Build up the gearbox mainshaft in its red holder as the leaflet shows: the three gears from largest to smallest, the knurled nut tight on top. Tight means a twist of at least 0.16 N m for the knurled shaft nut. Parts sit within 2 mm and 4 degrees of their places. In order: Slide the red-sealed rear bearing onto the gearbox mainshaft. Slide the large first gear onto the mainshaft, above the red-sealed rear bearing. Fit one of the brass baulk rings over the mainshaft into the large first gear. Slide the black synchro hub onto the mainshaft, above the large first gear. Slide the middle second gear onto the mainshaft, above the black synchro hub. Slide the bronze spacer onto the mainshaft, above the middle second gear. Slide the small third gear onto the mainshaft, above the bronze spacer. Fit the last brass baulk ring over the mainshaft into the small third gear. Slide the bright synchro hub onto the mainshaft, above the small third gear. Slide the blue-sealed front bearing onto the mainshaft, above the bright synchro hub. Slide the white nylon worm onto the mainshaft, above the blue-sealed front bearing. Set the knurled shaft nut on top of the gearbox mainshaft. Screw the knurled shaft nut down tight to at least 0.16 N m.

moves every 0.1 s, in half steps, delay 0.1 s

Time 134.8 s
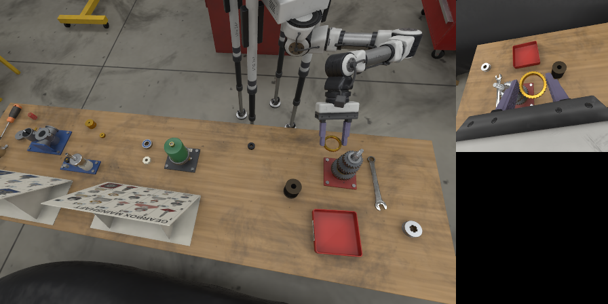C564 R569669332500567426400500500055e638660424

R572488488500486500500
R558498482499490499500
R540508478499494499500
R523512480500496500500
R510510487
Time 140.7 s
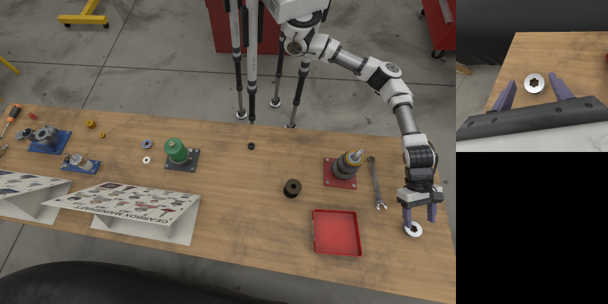C564 R637714277517565426402500478067e631688409

hold
hold
hold
R502516493499500499497
R503530486
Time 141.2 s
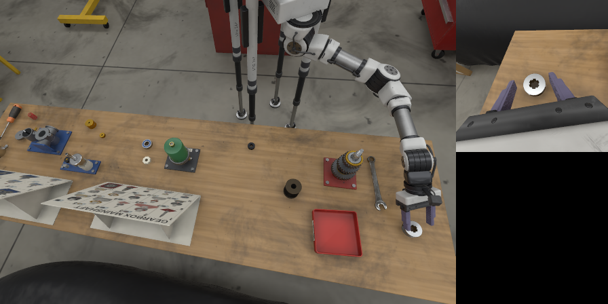C564 R638717276517564425403500478067e630689409

R502534487
R503528494
R501526499
R501522499
R500514500
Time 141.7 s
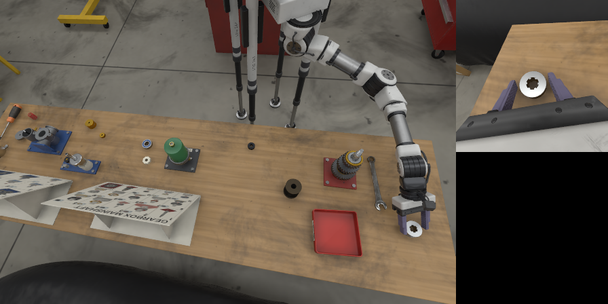C564 R638725274517564425402500478064e628692407

R500504500
hold
R500500500499500501460
R500500500499500501460
R500500500500500500460
hold
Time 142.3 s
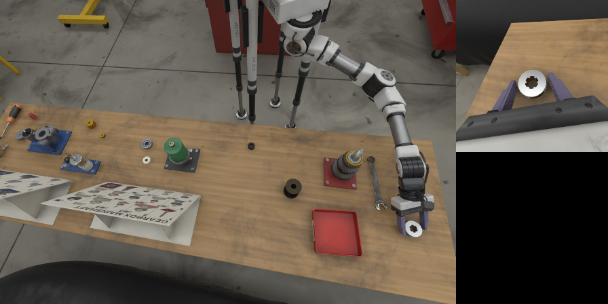C564 R638726274517564425402500478064e628694407

hold
R500500500500500500460
R500500500500500500490
R500500500500500500490
R500500500500500500490
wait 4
R500478500
R497454503
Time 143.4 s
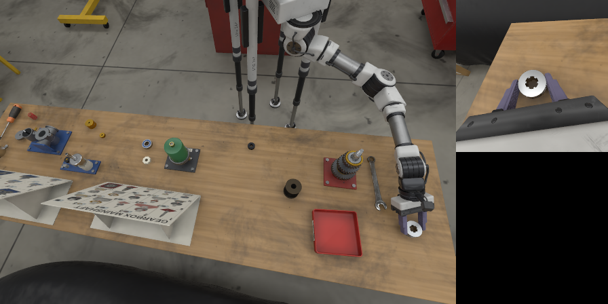C564 R638726274517564425402500478052e628693407

R490430513500498500500
R480420525
R470418538500496500500
R460418548500496500500
R457418556500494500500
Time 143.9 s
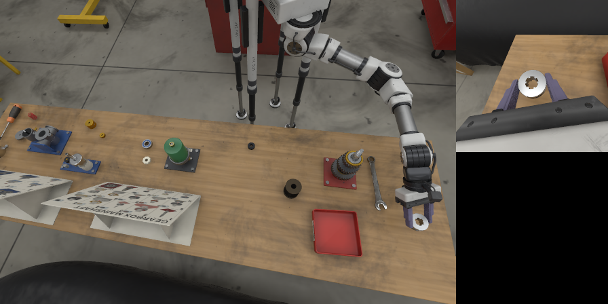C564 R634709279519564425403500476052e632686410

R457420559500492500500
R458420560500490500500
R461418560501488501500
R464416560501488501500
R467414560500488500500
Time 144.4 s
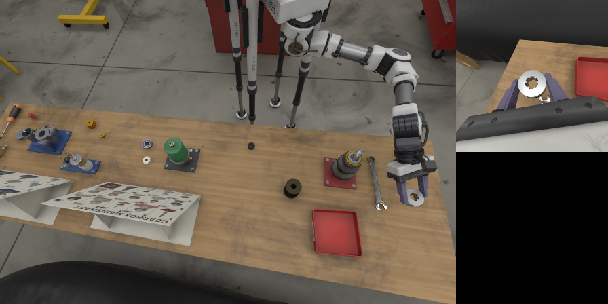C564 R623687294525564427405500468052e636676418

R465416562500488500500
R464420563500486500500
R458426566500484500500
R451434567500486500500
R437454567500486500500
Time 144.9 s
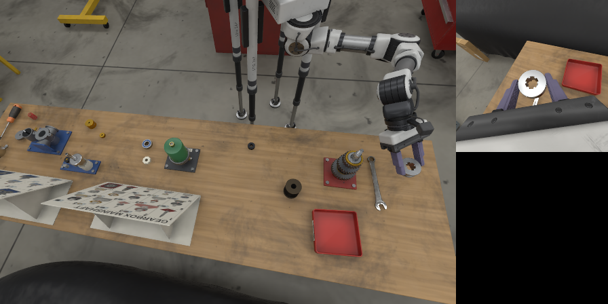C564 R614665311534564431410500456052e637663422

R428474564501486499500
R424498554501488499500
R430514543500490500500e486458491
R443530528501492501500e489458497
R459536515501494501500e489474491
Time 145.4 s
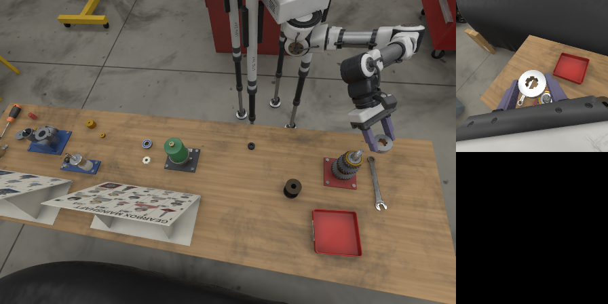C564 R595660326542564435416500446052e635652420

R476536501
R490528493
R499516493
hold
R501500499
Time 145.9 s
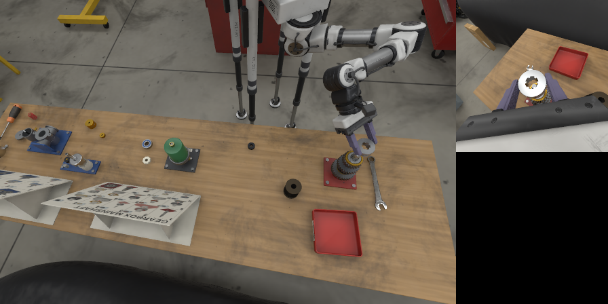C564 R589668327543564436417500444052e633650418

hold
hold
hold
R500514503
R501532501
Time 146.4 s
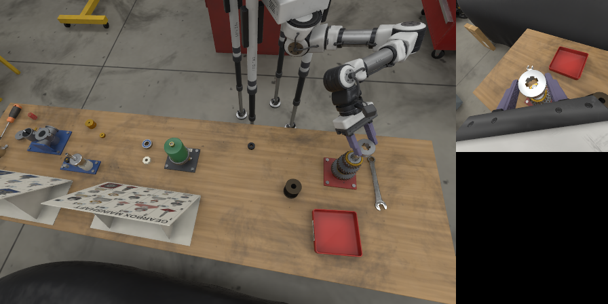C564 R589669327543564436417500444052e633650418

R501538501
R500530500
R499524501
R499518501
R500510500
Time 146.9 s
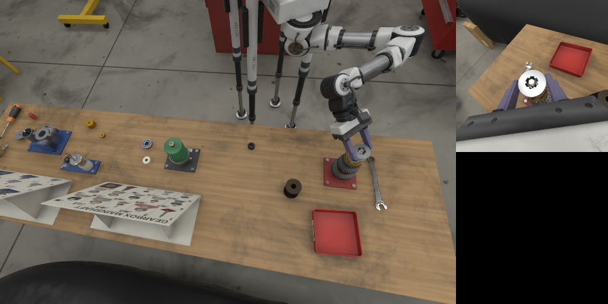C564 R589677327543564436417500444052e634654418

R500502500
hold
hold
R500508500
R499516501
R500516500
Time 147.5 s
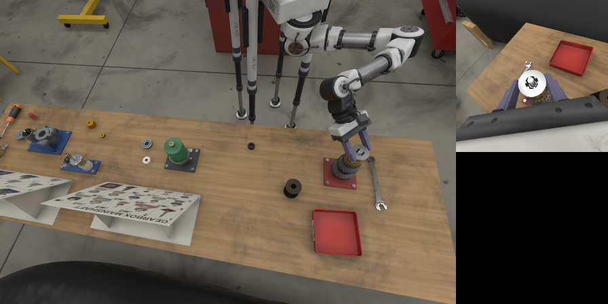C564 R589680327543564436417500444052e635655418

R500512500
hold
hold
hold
R500508500
R500516500
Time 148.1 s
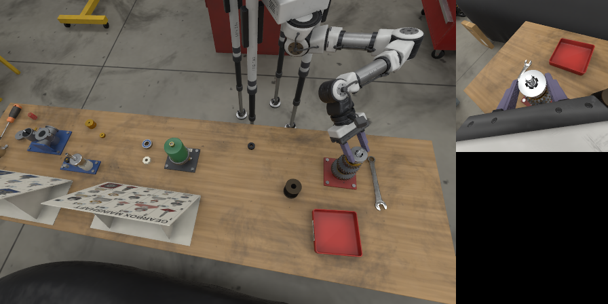C564 R589682327543564436417500444052e635656418

R500518500
R500514500
R500508500
hold
hold
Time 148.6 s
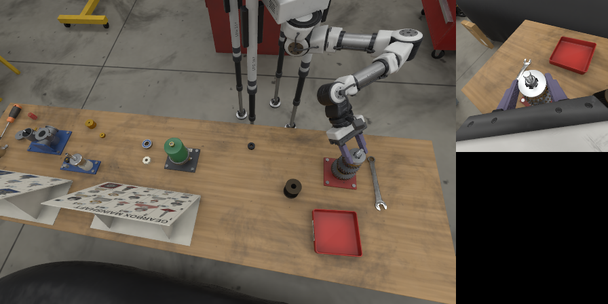C564 R589685327543564436417500444052e635658418

R500504500500500500516
hold
hold
R500502500
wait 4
R488490517
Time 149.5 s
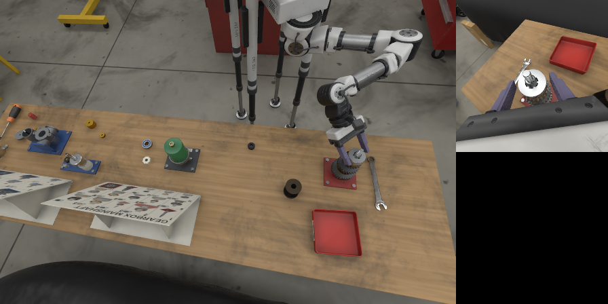C564 R589686327543564436417500444068e635658418

R478480532500502500500
R473476535500510500500
R470478529501518501500
R461478532503526500500
R447474535500534500492
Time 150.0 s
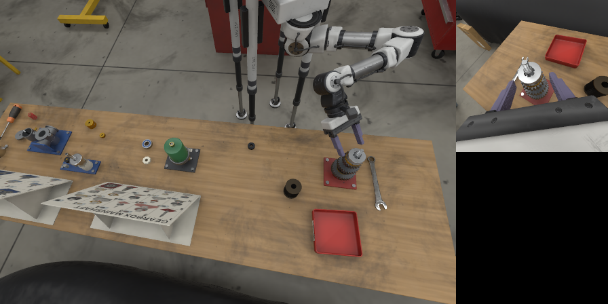C564 R584681333538564433413500450068e636656420

R427470534500536500500
R410468531501536501500
R398470524500536500500
R392474518500534500500
R389478516500532500500
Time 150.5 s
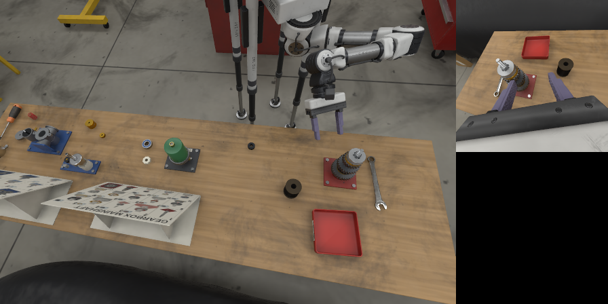C564 R563673342515564424402500481060e635655419

R389480516501530501500
R389484518501530501500
R391490523500530500500
R391494525500528500500
R392498530500526500500
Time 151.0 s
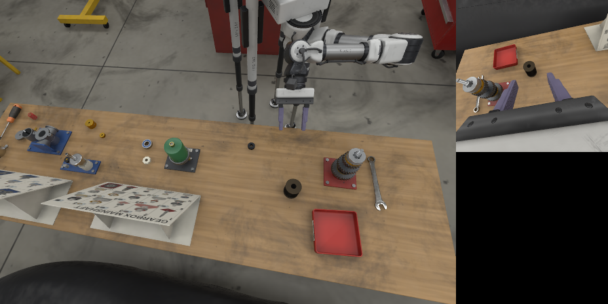C564 R533668346493564423400500509060e624648403

R393506534500526500500
R396512540500526500500
R400518544500526500500
R402522548501526501500
R405526548501524501500
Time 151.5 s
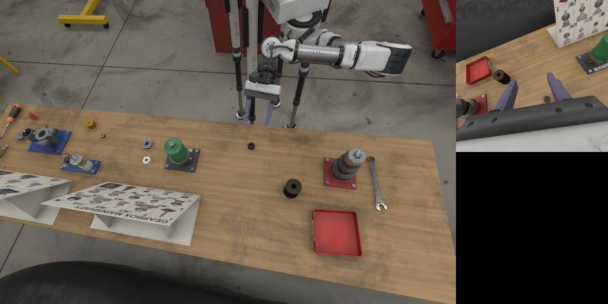C564 R504670356475564427406501533060e607642388

R405528548500524500500
R405532548500522500500
R405534545500522500500
R406534541499522501500e410528454
R405536537499520501500e404550451
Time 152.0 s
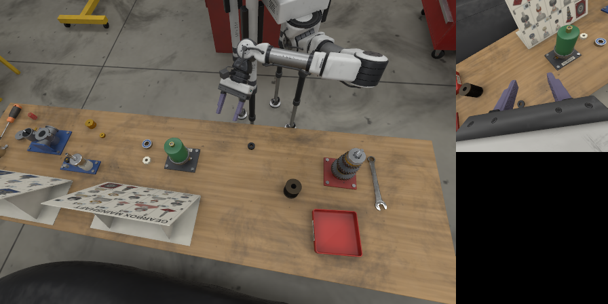C564 R477678369460564435415501553060e585639377

R401538533501520501500e403540463
R401536527500520500500
R401536521500518500500
R399536514501518501500
R398534507501518501500
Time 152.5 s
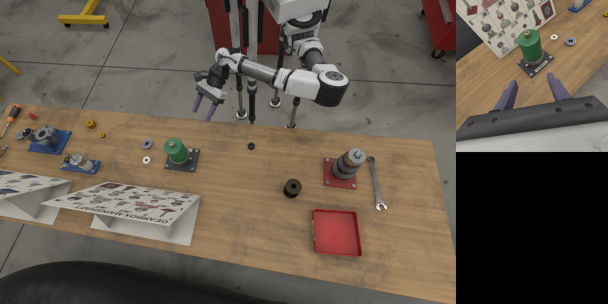C564 R451688377449564443426501567060e559648368

R398532502499516501500
R397532497499516501500
R397532492500516500500
R400534486501514501500e431510512
R400534483500512503500e433506515
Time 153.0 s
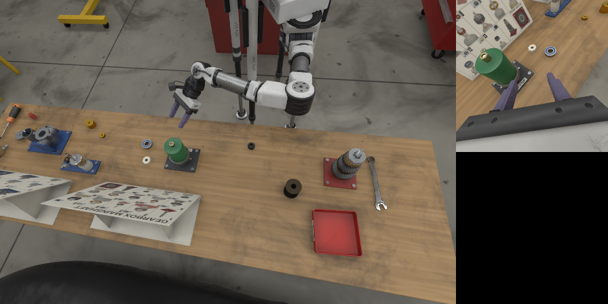C564 R422698377441565451437501577060e538656367

R401534482500512503500e433522515
R405536480500512503500e435530516
R418538479499510501500e443532516
R430536479499508501500
R442538481501506501500
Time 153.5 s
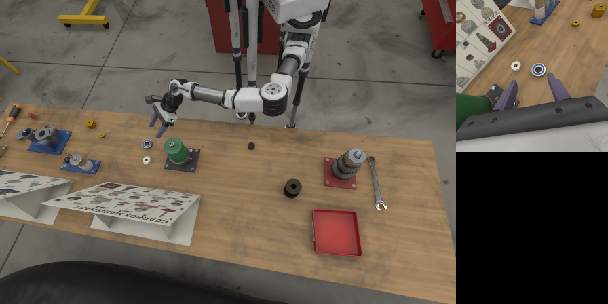C564 R399708373436564457445501583060e520661372

R455536482501504501500
R469530485
R482524490
R492516494
hold
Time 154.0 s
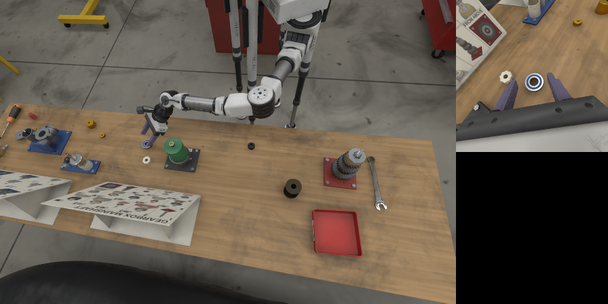C564 R385718369435565460448500586060e511668375

hold
R501500499
hold
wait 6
R493512496500502500497
R486522491
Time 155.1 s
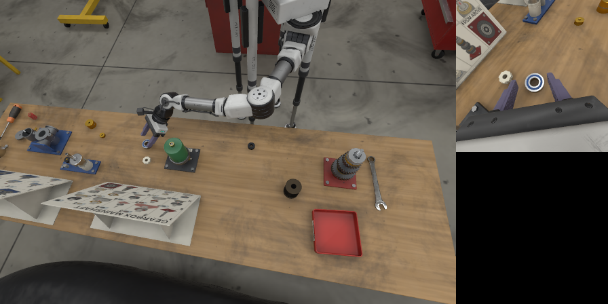C564 R385719369435564460448500585060e511669375

R485526493
R490522496499500501500
R496520499
R500518500
R500512500
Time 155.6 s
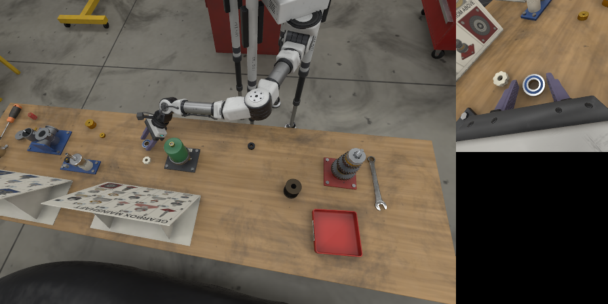C564 R383725367434564460449500586057e509673376

hold
R500500500
R500500500500500500460
R500500500500500500460
R500500500500500500460
hold
R500500500500500500460
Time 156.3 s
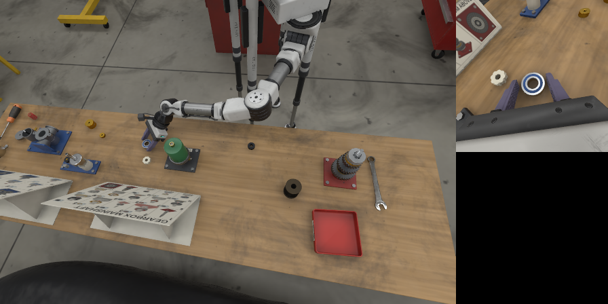C564 R383727367434564460449500586056e509674376

R500500500500500500490
R500500500500500500490
R500500500500500500490
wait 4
R500478500
R503454500e501468499
R514432503500496500500
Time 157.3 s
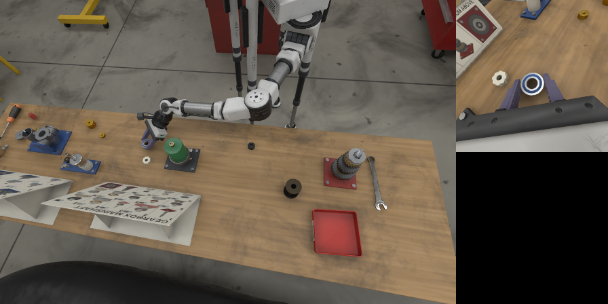C564 R383724367434564460449500586045e509673376

R528424506500492500500
R551426512500488500500
R571432515500486500500
R585440518500486500500
R592448520501484499500e558452485
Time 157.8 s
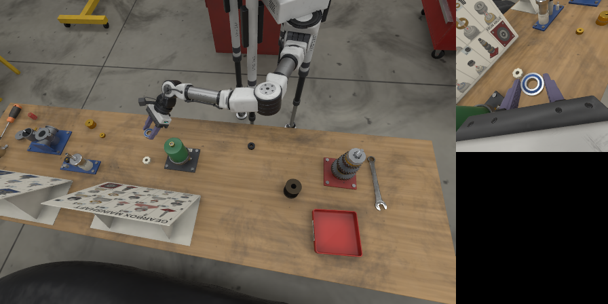C564 R395705370438564454441500581045e517661373

R596454518501484499500e557452489
R597456517501484499500
R599460513500482500500
R600462511499482499500
R602464507500482497500
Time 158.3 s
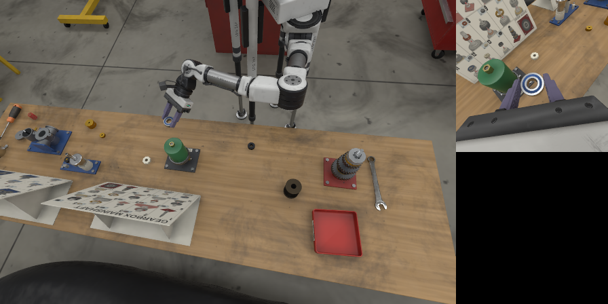C564 R422692375445564446430500571045e533650369

R603464503501482499500
R603468497500480500500
R603470491500480500500e574494498
R603472486501482499500e575516494
R605476479501480499500e579514498
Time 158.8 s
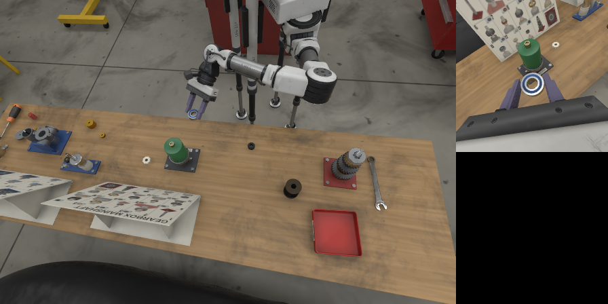C564 R447684375454564438420500560045e553644369

R605480470500480500500
R604482463500480500500
R601484457500480500500
R601486455500480500500
R601488452500480500500
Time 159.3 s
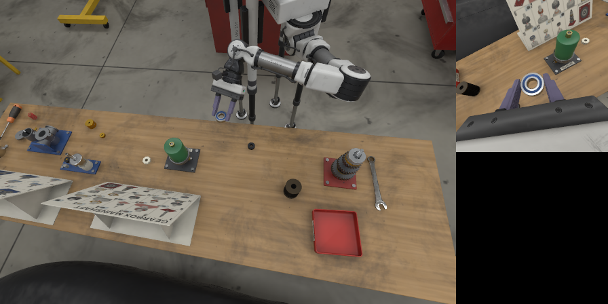C564 R477678366467564431410500543045e577646371

R600488450500480500500e594498542
R598490452501480499500e590498546
R598490452500482500500
R598490452500482500500
R600490453499482499500
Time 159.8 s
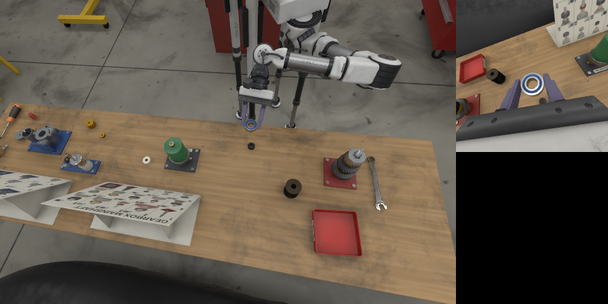C564 R505675353479564426404500527045e602648382

R598490457499482499500
R601488460500482500500
R602486465500484500500
R604486466500484500500
R604486469500484500500
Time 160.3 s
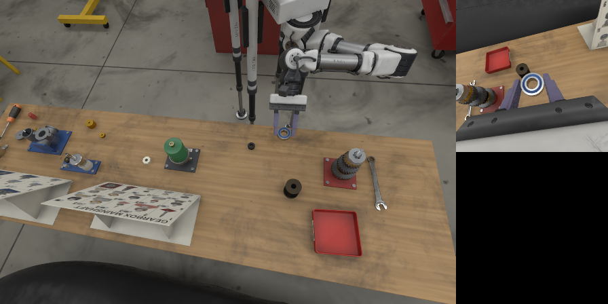C564 R530672343491564424401500512045e622655398

R604486472500484500500
R604484472500486500500
R604484474500488500500
R602486476499488499500
R601488477499488499500
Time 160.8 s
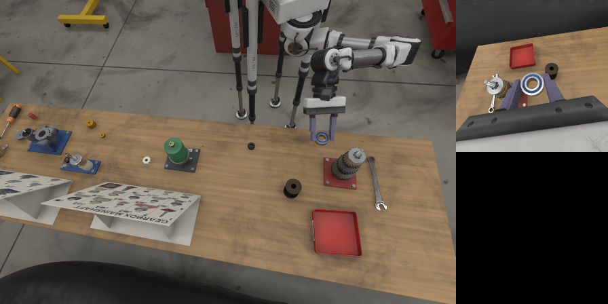C564 R561668335502564424400500498045e634661415

R594492476500490500500
R584494477499490501500
R571498478499492501500
R555502479500494500500
R538508479
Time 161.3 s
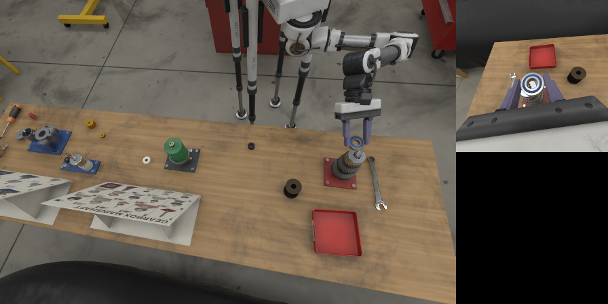C564 R584667329508564424401499489045e640667427

R524512482
R511508489
R504502496
hold
R500500500
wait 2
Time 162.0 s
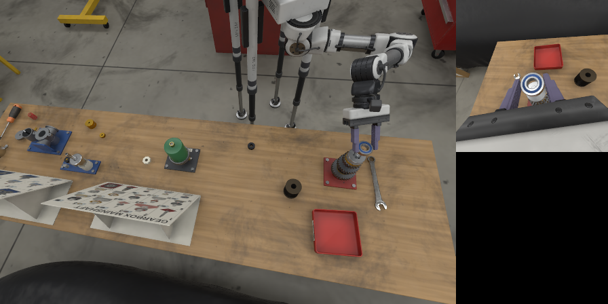C564 R589669326509564424401500488045e640669428

R499516501
R500534503
R501538501
R500532500
R499526501
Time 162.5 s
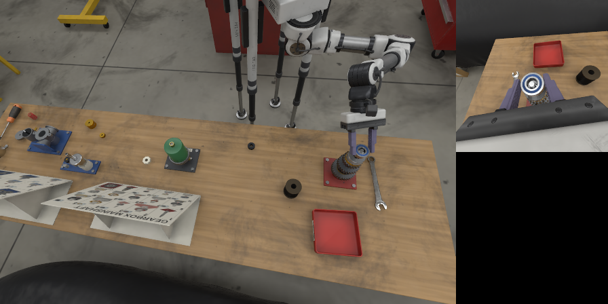C564 R589674326509564424401500488045e641672429

R499520501
R500510500
R499506499500500500500
R499504499
hold
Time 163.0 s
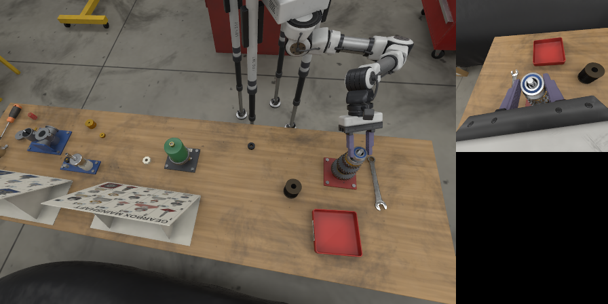C564 R589679326509564424401500488045e641675430

hold
R499504499
R500510500
R500512500
R501510499
hold
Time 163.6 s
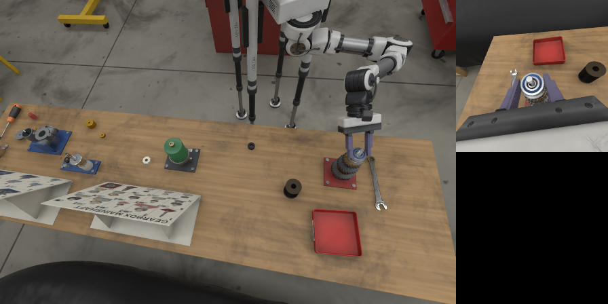C564 R589681326509564424401500488045e641676431

hold
R499502499500500500515
hold
hold
hold
hold
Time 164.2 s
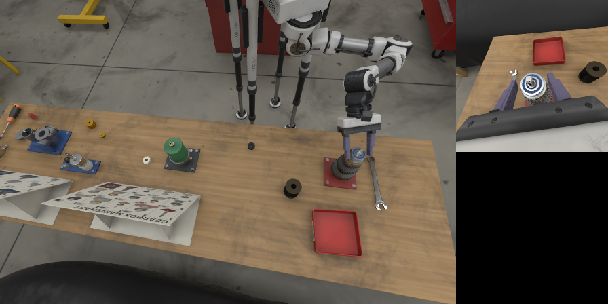C564 R589681326509564423401500488060e641677431

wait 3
R500488520
R495478541
R487468558500506500500
R477460565503514500500
R454454562503516500500
